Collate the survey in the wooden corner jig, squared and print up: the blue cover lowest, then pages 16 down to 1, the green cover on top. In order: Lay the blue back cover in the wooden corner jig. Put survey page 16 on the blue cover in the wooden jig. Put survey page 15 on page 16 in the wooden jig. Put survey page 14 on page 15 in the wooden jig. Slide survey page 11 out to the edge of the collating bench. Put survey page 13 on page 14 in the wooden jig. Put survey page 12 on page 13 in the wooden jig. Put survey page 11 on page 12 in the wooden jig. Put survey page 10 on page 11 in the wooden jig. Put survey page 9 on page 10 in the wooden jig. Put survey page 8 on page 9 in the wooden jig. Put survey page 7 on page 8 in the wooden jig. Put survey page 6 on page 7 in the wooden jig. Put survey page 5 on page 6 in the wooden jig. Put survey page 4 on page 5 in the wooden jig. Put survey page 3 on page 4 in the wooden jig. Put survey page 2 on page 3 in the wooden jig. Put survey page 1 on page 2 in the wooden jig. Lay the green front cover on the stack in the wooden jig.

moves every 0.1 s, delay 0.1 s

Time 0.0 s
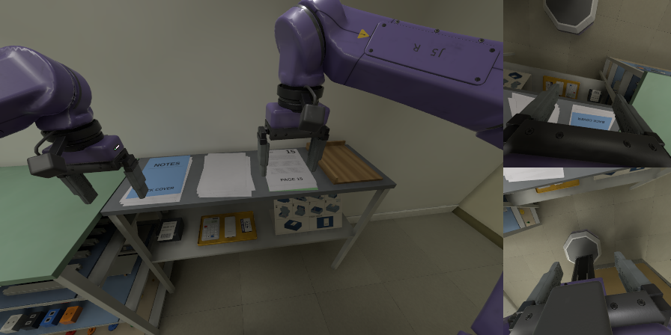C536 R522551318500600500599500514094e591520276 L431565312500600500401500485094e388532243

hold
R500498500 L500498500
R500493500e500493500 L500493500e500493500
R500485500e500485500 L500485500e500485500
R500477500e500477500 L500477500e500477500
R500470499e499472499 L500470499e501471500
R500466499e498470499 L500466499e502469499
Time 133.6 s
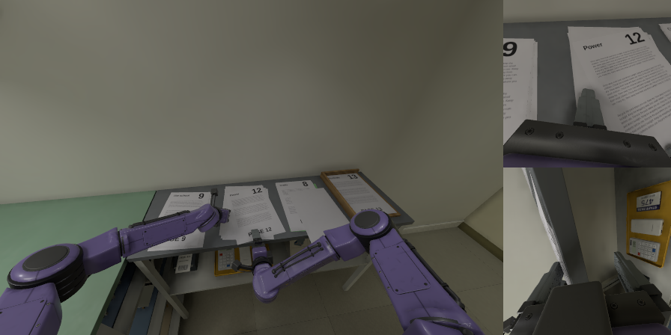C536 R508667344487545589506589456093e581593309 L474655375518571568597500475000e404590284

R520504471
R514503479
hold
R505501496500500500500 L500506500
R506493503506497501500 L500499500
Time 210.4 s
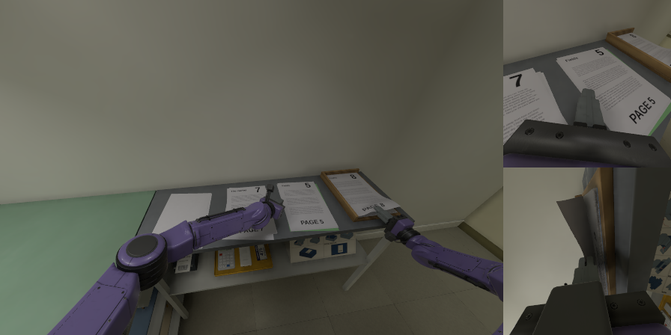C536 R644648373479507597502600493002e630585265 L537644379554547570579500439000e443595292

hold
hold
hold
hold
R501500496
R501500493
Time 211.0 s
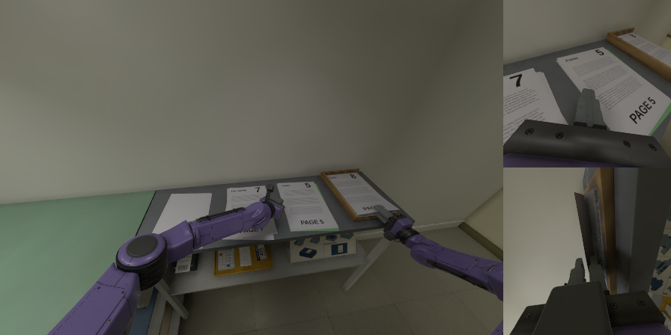C536 R644648374480507598501600493013e630585266 L537644379554547570579500439000e443595292

R501500490
R501500488
R501499488
R502499486
R502499482
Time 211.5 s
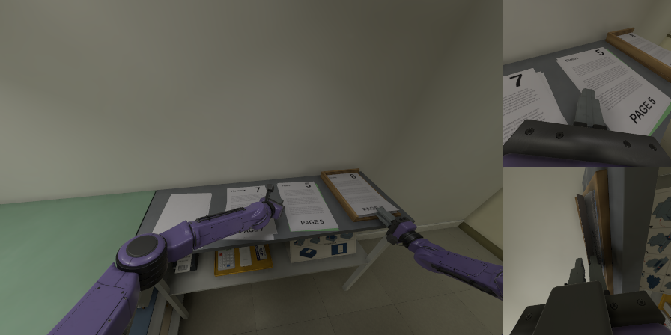C536 R645648370480507598501600493013e631584263 L537644379554547570579500439000e443595292

R503499477
R502499481
hold
R500500495
hold
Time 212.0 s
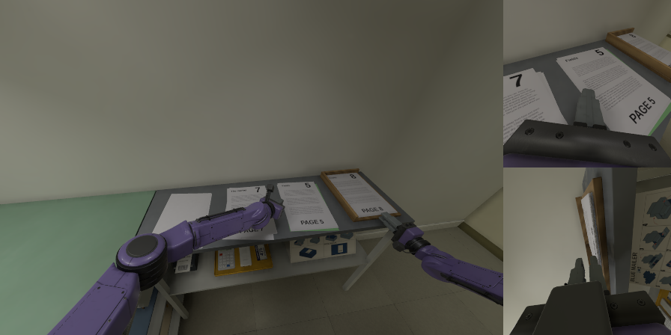C536 R646647364480507598502600493013e633583257 L537643379554546570579500439000e443595293

hold
hold
R489498484499500499500 L480496488498496502500
R477496469498501499504 L461493476495493503500
R460493461497502498500 L443490466493490504500
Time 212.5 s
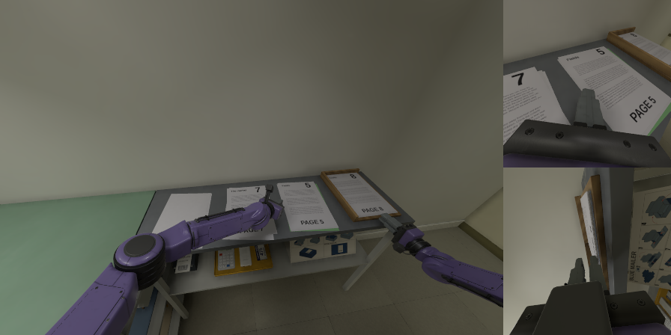C536 R644648361480508598502600492013e633583255 L535643378552548571580500440000e442594292

R446490463496502498506 L436489461492489505500
R437490468496502498500e502492452 L432491460492488505500
R434492473495501498507 L432495462491487505500
R432497475495501498500 L431501464490487505500
R431499476495500498507 L430504465490487505500
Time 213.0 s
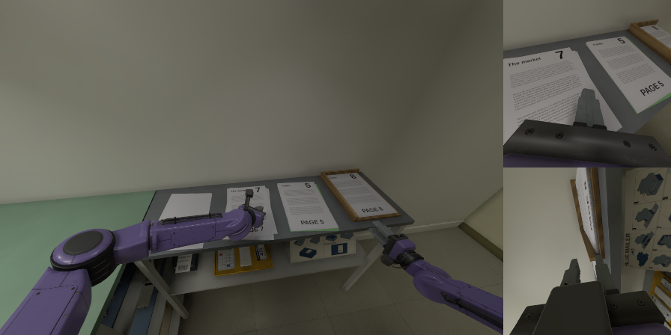C536 R624645348484514598504599487030e636580236 L511640364538557572588500453000e419587290

R429504478 L428507466490487505500
R429509480497499499508 L427511467490487505500
R430516483498498499500 L428516470490487504500
R432522486499497500508 L432521474490487503500
R433526489499496500500 L448524482492490503500e473504478
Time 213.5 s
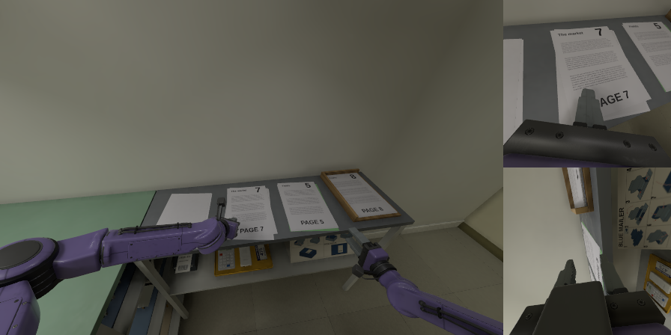C536 R597648341483518597506598483053e635581232 L483643352523568570595500469000e400581282

R433528490498496500509 L467525490494493502500
R433526491496497500500 L483519496
R432523490494499499508 L493511499
R431519490492500499500e476510575
R430515489490502498507e470512572
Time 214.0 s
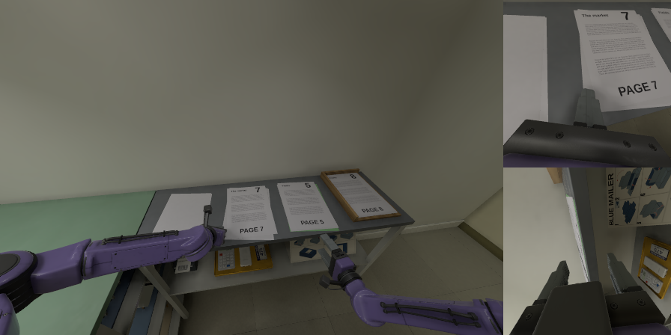C536 R570657337480521596506598480070e633583257 L472651348516573567597500476000e393583276

R429511489488503498500e464515567
R429509490486504498507
R429508494485505498500
R430508501486505498506
R436508516488504499500
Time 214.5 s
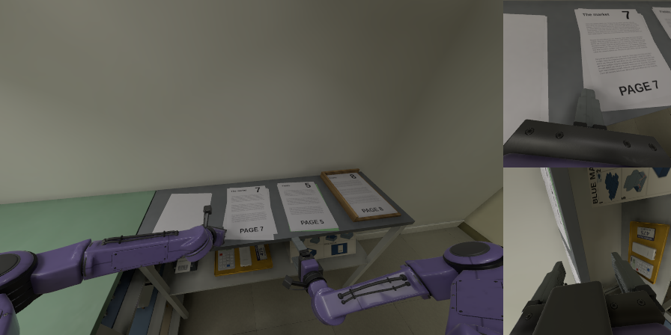C536 R543662335485537592507593464090e619589284 L472651348516573567597500477000e393583276

R445508529491502499500
R459506535495501500500
R473504532e477504515
R486502521
hold
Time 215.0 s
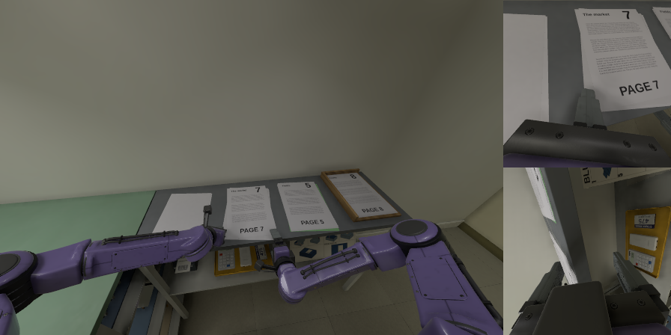C536 R526664345488545588506589455090e602591299 L472651348516573567597500477000e393583276

hold
hold
hold
R500504501 L500506500
R500508500 L500511500
R500510500 L500516499
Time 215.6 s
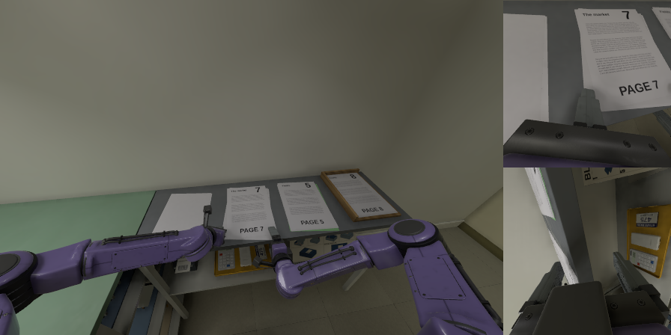C536 R525665347488545588506589455090e600592300 L472651348516573567597500477000e393583276

R500509500 L500517500
R500506500 L500513499
R501503500 L500508499
R506503501
R513502503
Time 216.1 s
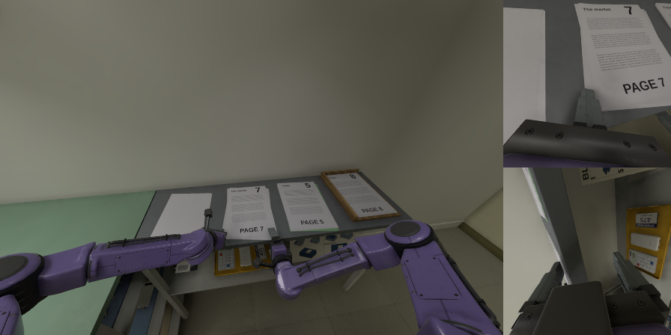C536 R525667347488544589506590456091e599594301 L472655349516572567597500477000e393585277

R519502504
R521502505
R517502504
R509502503 L500506500
R504498502 L500498500
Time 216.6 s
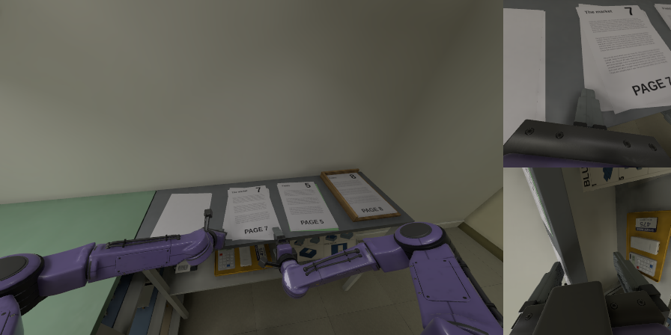C536 R530667348487545589506590456090e604592298 L472655349516572568597500476000e393586277

R499495501 L500490503
R491494501 L501487517499501500500
R480495499 L502487535
R473498498 L503492548501501500500
R469500498 L504495556501501500500
